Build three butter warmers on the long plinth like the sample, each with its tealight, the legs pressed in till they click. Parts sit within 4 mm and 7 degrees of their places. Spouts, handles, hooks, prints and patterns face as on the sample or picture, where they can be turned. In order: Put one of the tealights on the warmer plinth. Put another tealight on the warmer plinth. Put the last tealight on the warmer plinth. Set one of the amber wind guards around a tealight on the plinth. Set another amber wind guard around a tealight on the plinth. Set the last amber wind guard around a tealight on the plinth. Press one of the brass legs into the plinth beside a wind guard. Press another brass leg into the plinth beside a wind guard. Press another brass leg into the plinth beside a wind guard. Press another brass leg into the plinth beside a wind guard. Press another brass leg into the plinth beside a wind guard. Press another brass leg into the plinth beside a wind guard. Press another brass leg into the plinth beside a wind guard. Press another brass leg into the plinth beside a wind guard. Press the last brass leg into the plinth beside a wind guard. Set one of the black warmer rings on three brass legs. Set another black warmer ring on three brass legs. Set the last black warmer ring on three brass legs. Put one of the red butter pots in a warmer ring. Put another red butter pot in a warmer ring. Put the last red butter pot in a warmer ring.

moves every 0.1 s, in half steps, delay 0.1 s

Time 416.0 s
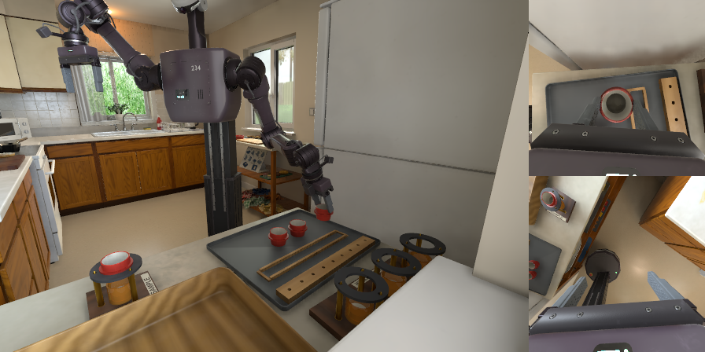C515 R357486469500600500404500527110e333411541 L557588467536591519547500412057e511533543

L563468424500512498500
L565470424500514500500
L562474422500514500500
L562476420500514498500
L564474422498516498500
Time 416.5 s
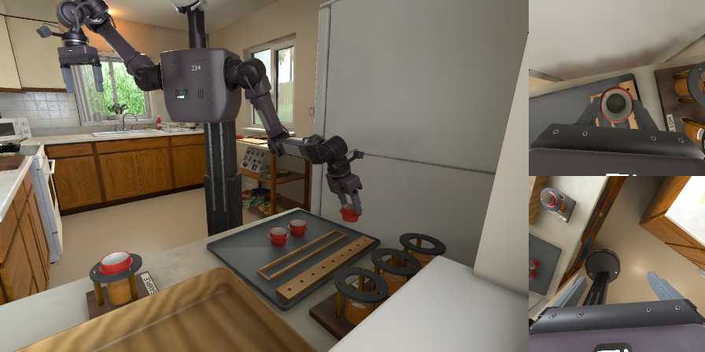C515 R358486469500600500404500527110e333411541 L575580445538591515536501407057e520537520

L562476422498516498500
L562476422500514498500
L562476422500514498500
L562478420498514500500
L557484425498512500500
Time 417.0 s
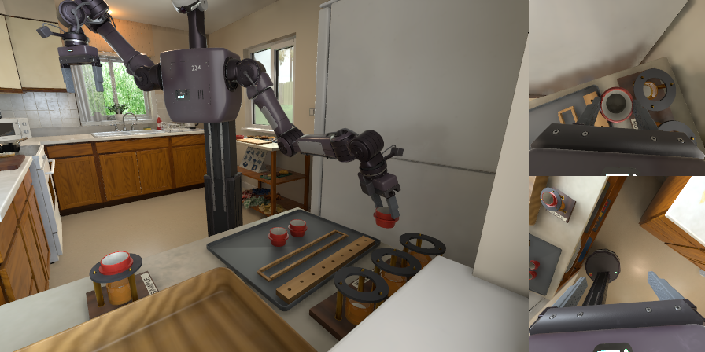C515 R358486469500600500404500527110e333411541 L593574423540591510523501403057e529531497

L552488433498510498500
L541494445498508498500
L528498463
L514506482500502498500
L503512495
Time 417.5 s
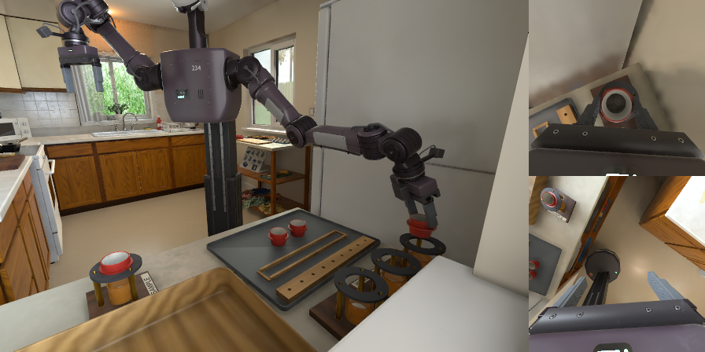C515 R358486468500600500404500527110e333411541 L606572405541591506515500401057e535519479

L498508500
hold
hold
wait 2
L497496505
hold
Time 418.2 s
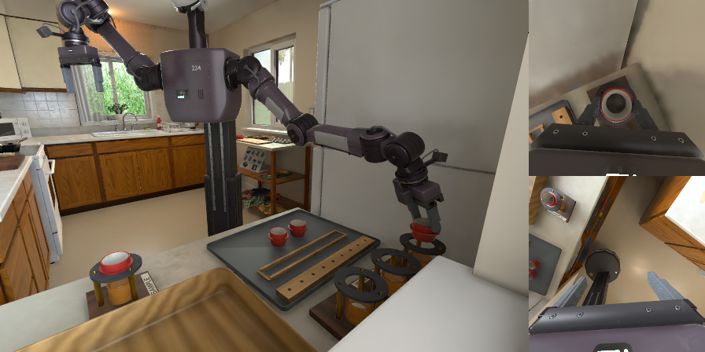C515 R358486468500600500404500527110e333411541 L607574404541591506515500401057e535518478

L497496503
L497496503
hold
hold
L499506504e506494499
L499514504
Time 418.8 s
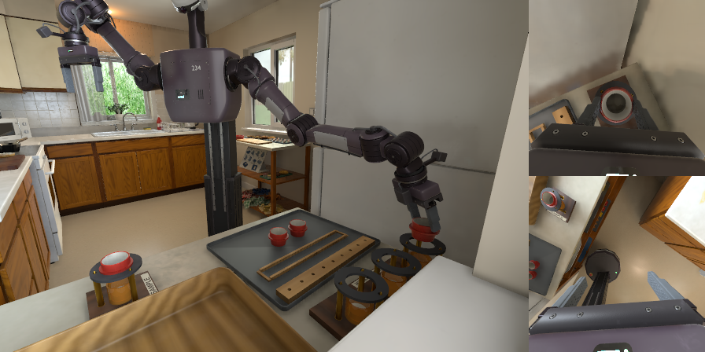C515 R358486469500600500404500527110e333411541 L607574404541591506515500401057e535518478

L498520502
L496522501
L497522503
L498520502
L498518502
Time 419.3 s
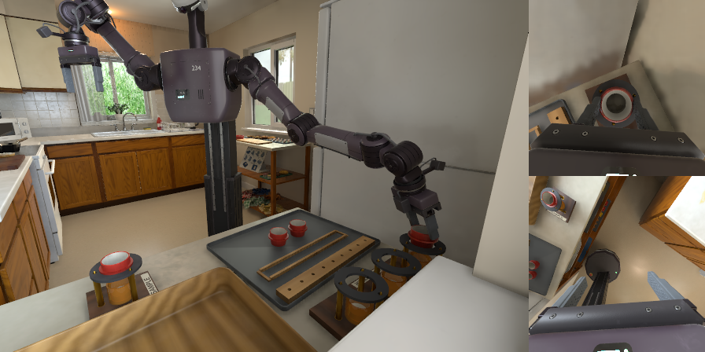C515 R358486468500600500404500527110e333411541 L606581404541591506515500401057e535518477

L498512502
L499506504
hold
hold
L497498503500500500512
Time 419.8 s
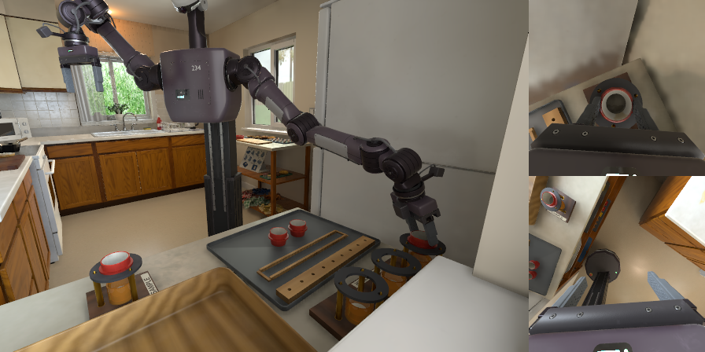C515 R358486469500600500404500527110e333411541 L607583404541591506515500401057e535517476

hold
hold
hold
hold
hold
L498490502
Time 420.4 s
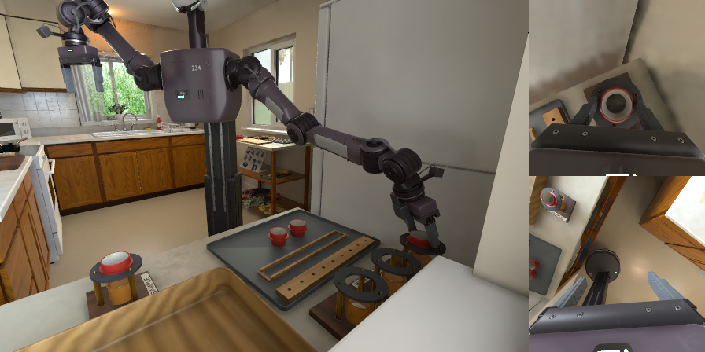C515 R358486468500600500404500527110e333411541 L606584404541591506515500401069e535517476

L499480504
L494474508
L481472515
L463474527500502500505
L446480541
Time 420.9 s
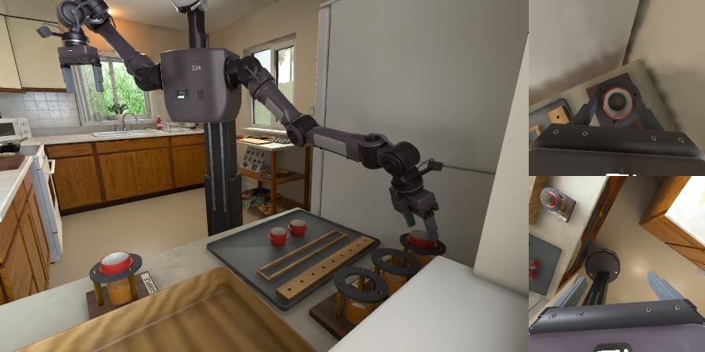C515 R358486468500600500404500527110e333411541 L604578406541591506515500401069e534522482

L432490554
L422498563500500502500
L417504566
L416508564500502502500
L416510564
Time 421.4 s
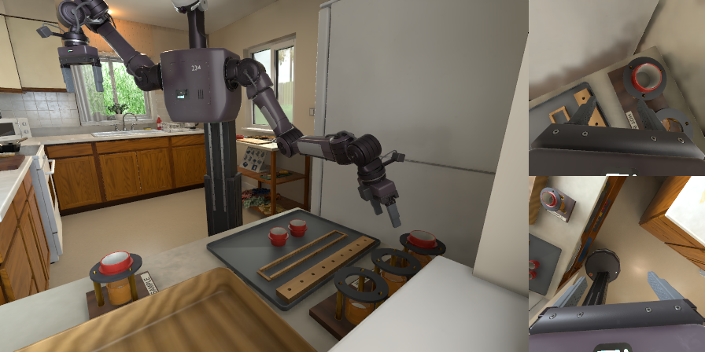C515 R358486469500600500404500527110e333411541 L586577420541591505514500401074e526533499

L416512564500502502500
L416514562
L416514562501502504500
L418514562
L418516562
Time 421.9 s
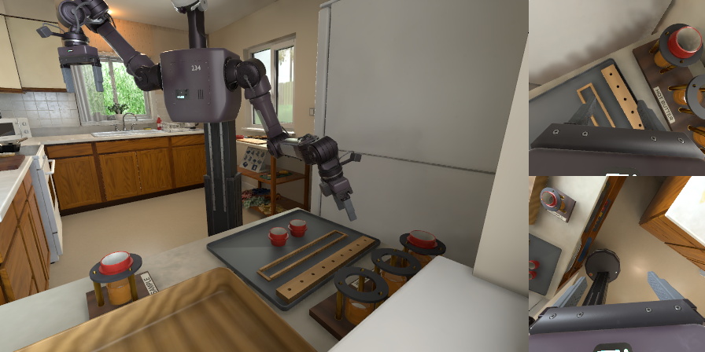C515 R358486469500600500404500527110e333411541 L561581439539592504511500401074e515537526

L418518564500502502500e480484574
L418520564
L423524559
L432528553500500502500
L446530543
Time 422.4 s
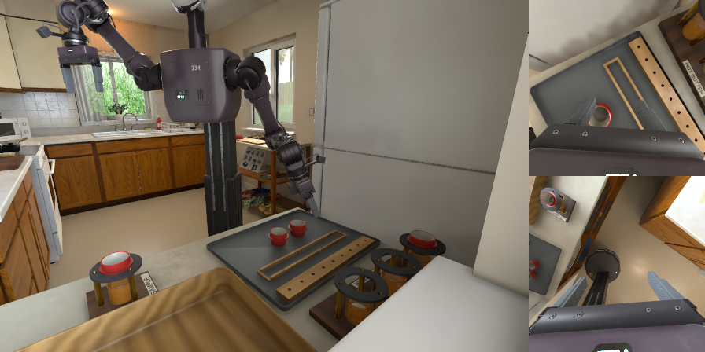C515 R357486469500600500404500527110e333411541 L539586456539592504510500401074e516530545

L462532531
L475530518498502502500
L490524509
L499516504500500502500
L500506502
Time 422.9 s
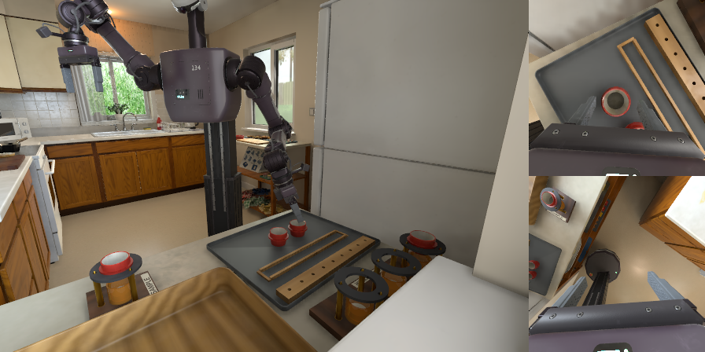C515 R357486469500600500404500527110e333411541 L531594462538593503509500400074e519526548

hold
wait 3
L502500502
hold
L502500500
hold
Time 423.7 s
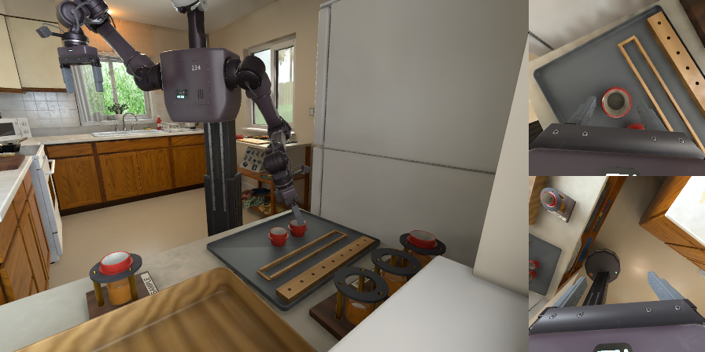C515 R357486469500600500404500527110e333411541 L532595461537593504509500400074e519527548

hold
hold
L500506502
L500514502
L500522502
L500526502500500500479
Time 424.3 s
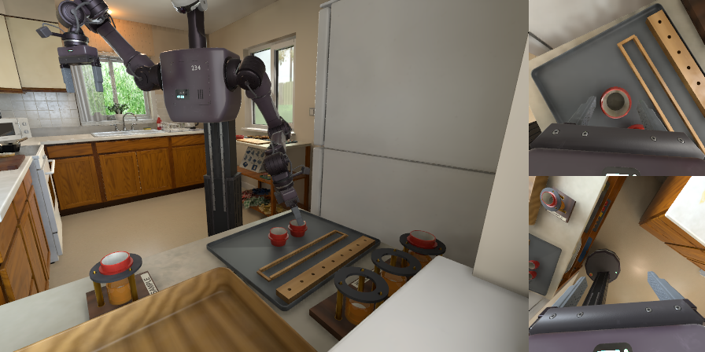C515 R357486469500600500404500527110e333411541 L532596461537593504510500400074e519527548

L500520502
L500512502
L500506502
hold
hold
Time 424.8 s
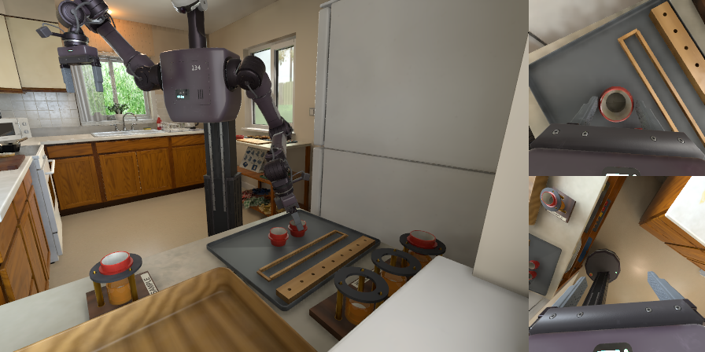C515 R357486469500600500404500527110e333411541 L532601461537593504510500400062e520527547

hold
hold
L500498502500500500495
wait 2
L500488500
L500476500
L505466495
L512458483500502500500
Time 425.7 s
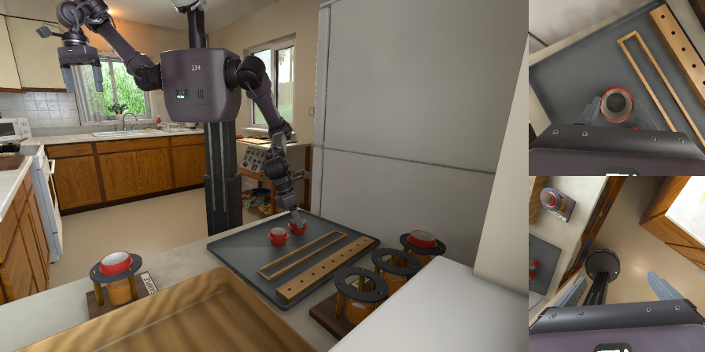C515 R357486469500600500404500527110e333411541 L532599461537593504510500400057e519527547

L520458469500504500500
L527460457500504498500
L538460442500506498500
L546462430500508500500
L550466423500510500500
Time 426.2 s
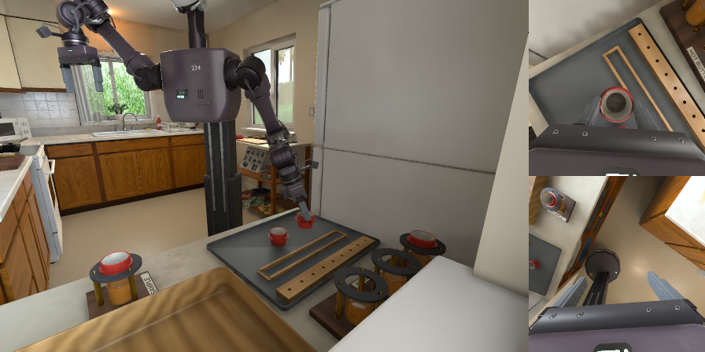C515 R357486469500600500404500527110e333411541 L539587449538593502505500400057e514535536

L553468420500512500500
L553470418498514500500
L553474416498514498500
L555474416500514498500
L553476416500514500500
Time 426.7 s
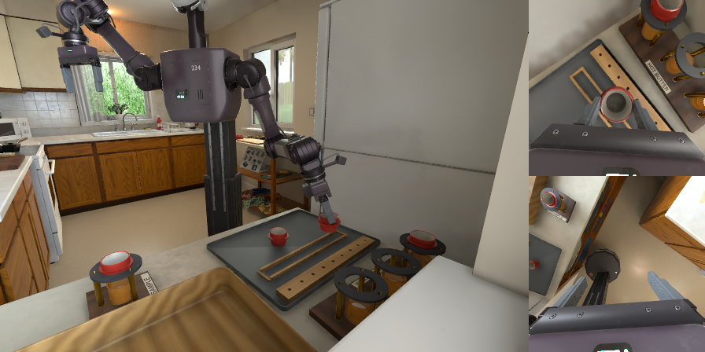C515 R357486469500600500404500527110e333411541 L554579425537593498493500400057e516539512

L553476416498512500500
L553476416498512498500
L553478416498514498500
L551480419498514500500
L548482423500510500500
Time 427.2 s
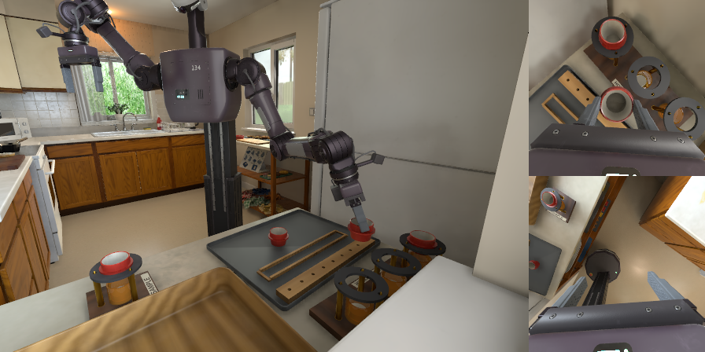C515 R358486468500600500404500527110e333411541 L569574401536593493480500402057e522532488

L543486429500508500500
L534494443498506498500
L524500462498504498500
L512508481
L503510495
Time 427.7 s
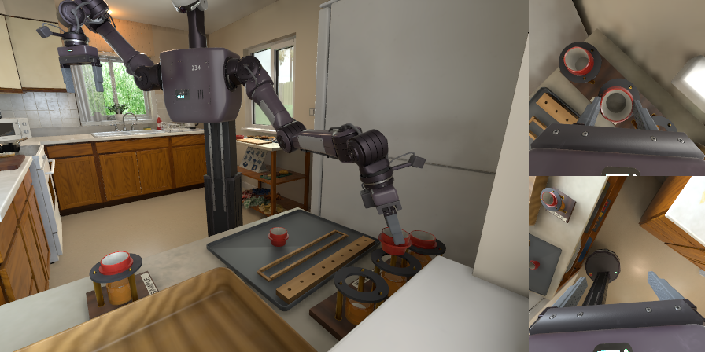C515 R358486468500600500404500527110e333411541 L579572385536593491475500403057e526523475

L498506502
hold
hold
hold
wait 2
L497496505500502500500
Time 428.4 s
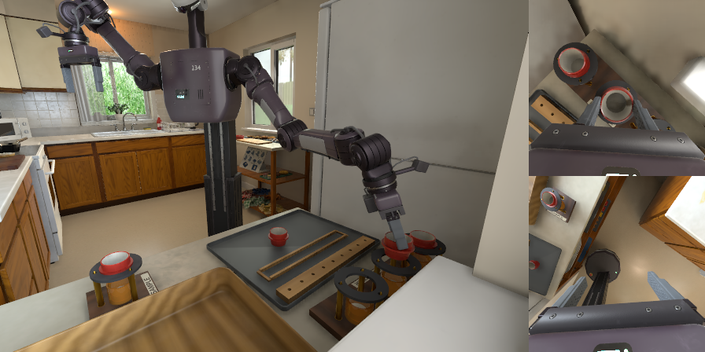C515 R358486468500600500404500527110e333411541 L579574384536593490474500403057e527523474

hold
L497496505500500500500
hold
hold
L498506502
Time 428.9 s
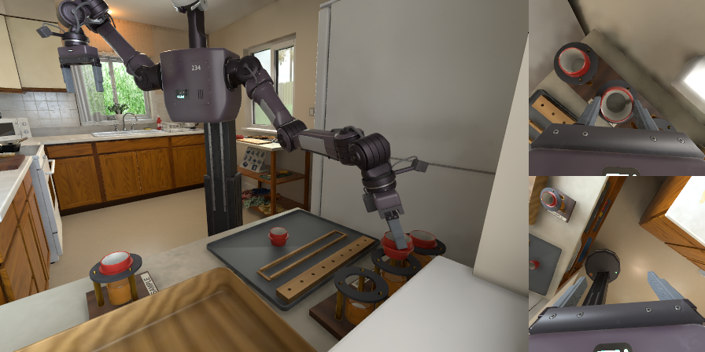C515 R358486469500600500404500527110e333411541 L579574384536593490474500403057e527523474

L500516500
L500520500
L498520502
L498520502
L498522502
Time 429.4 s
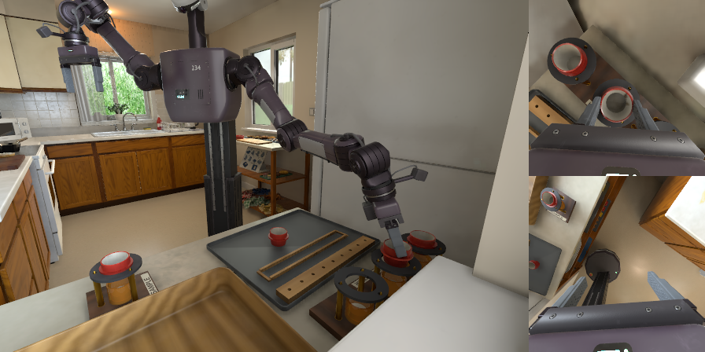C515 R358486468500600500404500527110e333411541 L579580384536593490474500403057e526523474

L498518502
L497514503
hold
hold
L499498504500500500513
hold
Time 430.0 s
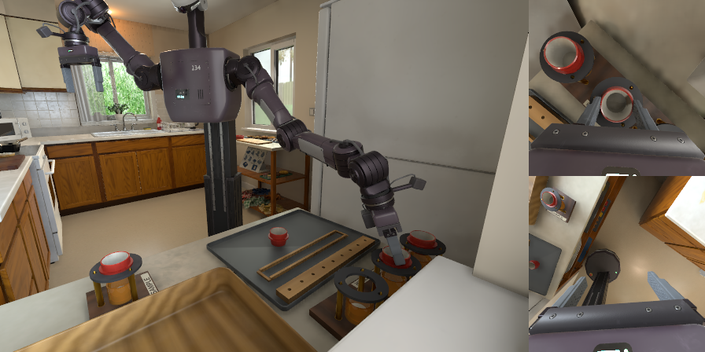C515 R358486469500600500404500527110e333411541 L579584384536593490474500403057e526522473

hold
hold
L498498502
hold
L498494502
L498486502
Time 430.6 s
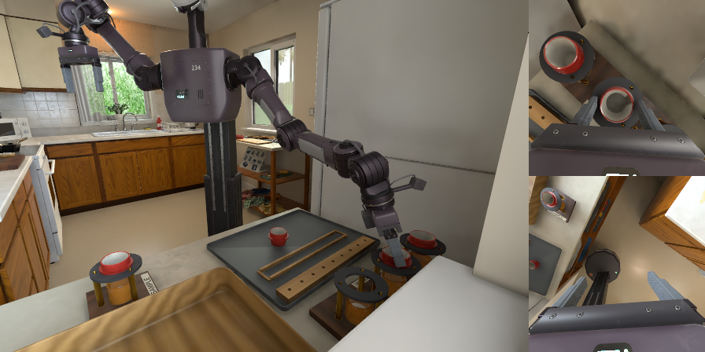C515 R358486469500600500404500527110e333411541 L579584384536593490474500403070e526522473

L497476505
L487470513
L471472527500502500505
L455482543500502502500
L439492557500502502500
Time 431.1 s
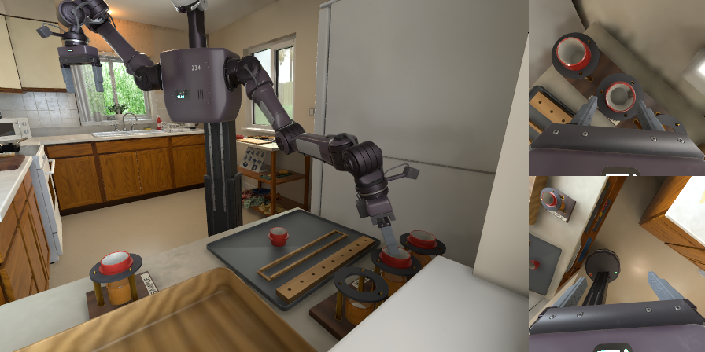C515 R358486468500600500404500527110e333411541 L575578388536593490473500404070e525526477

L430500569500504502500
L423506575500504502500
L421512576503504503500
L420516574503504503500
L420518574501506504500
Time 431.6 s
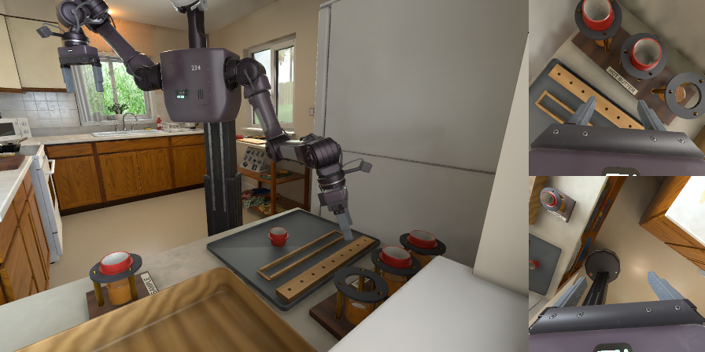C515 R358486469500600500404500527110e333411541 L555579407533594489470500405075e516537498

L420518574501506504500
L420518574503504503500
L422520573503504503500
L422522573501506504500e486494573
L424522573501506504500
